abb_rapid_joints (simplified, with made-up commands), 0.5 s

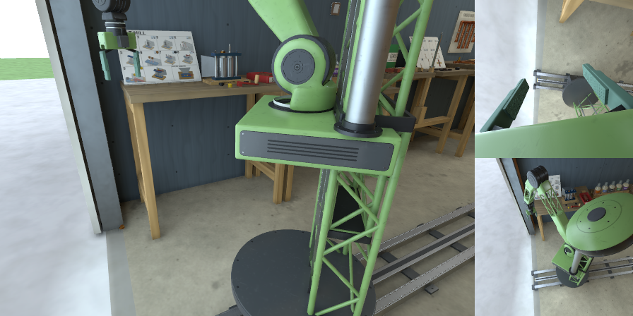R joints 11 31 122 -1 27 16, 695 -120 901, 0 0 -100, -43 -90 0, 104. Torso joints 582. Base. Camera 40 749 1018, 23 -89 -40, -97 -26 1
MoveAbsJ [10.6,30.9,121.9,-0.6,27.3,15.5], v10, fine, tool0;
g_MoveTo 104.0;
Set_torso [582.5];
Set_base [0.0,0.0,0.0];

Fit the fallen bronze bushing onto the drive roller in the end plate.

MoveAbsJ [10.8,31.3,120.5,0.4,28.1,17.6], v30, fine, tool0;
